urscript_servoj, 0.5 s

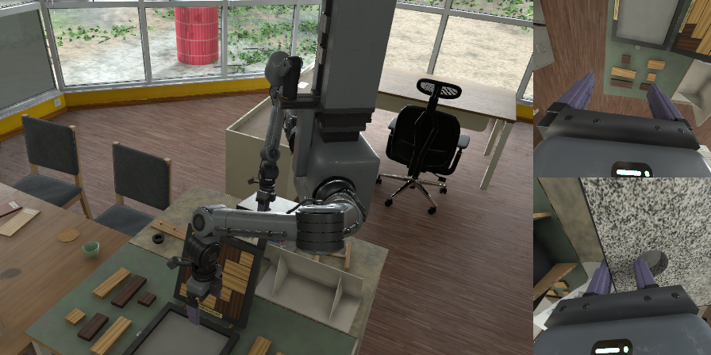R joints 4 100 -79 132 -7 -20 -48, 144 -377 194, 14 20 -97, -56 -79 -25, 40. L joints -37 129 32 117 -65 22 -72, 429 347 472, 0 0 -100, -60 -80 0, 94. Torso joints 692. Base. Camera 446 1136 1413, -17 -82 -55, -98 17 5
servoj([0.0703, 1.7374, -1.3715, 2.2975, -0.1224, -0.3526, -0.8352]) # right
rq_move(148) # right
servoj([-0.6419, 2.2569, 0.5641, 2.0439, -1.1405, 0.3808, -1.2579]) # left
rq_move(0) # left
set_torso([0.692])
set_base([0.000, 0.000, 0.0000])

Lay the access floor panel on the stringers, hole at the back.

servoj([0.1201, 1.5321, -1.2665, 2.2292, -0.4926, -0.5988, -0.6517]) # right
rq_move(254) # right
servoj([-0.6440, 2.2564, 0.5651, 2.0454, -1.1381, 0.3800, -1.2556]) # left
